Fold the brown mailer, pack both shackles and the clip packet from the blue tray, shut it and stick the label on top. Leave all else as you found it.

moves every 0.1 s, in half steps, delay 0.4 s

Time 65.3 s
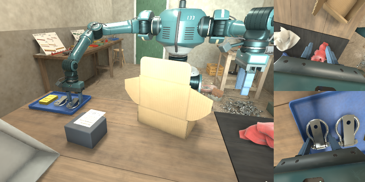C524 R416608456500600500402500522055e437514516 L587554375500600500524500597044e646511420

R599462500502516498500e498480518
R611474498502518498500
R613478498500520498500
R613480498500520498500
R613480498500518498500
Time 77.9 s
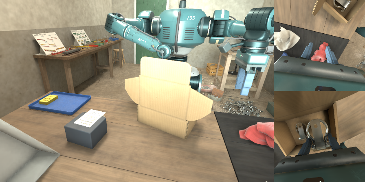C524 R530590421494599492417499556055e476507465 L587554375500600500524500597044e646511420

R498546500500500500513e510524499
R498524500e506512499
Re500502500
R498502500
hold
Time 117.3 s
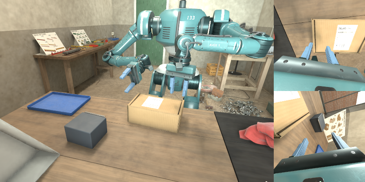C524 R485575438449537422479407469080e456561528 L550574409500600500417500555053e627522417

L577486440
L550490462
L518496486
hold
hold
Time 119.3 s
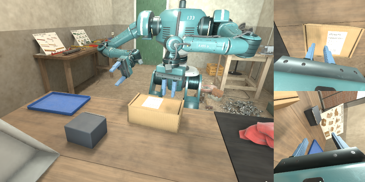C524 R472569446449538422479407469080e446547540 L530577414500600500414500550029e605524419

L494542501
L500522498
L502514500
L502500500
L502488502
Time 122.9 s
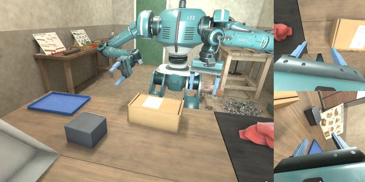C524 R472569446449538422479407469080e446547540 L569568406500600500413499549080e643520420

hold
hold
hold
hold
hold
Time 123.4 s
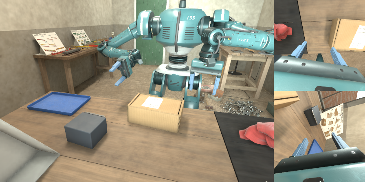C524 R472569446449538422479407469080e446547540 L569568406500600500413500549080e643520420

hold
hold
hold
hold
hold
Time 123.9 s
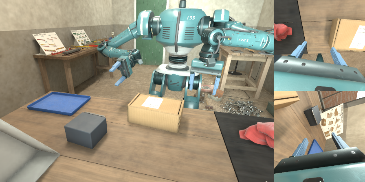C524 R472569446449538422479407469080e446547540 L569568406500600500413500549080e643520420

done
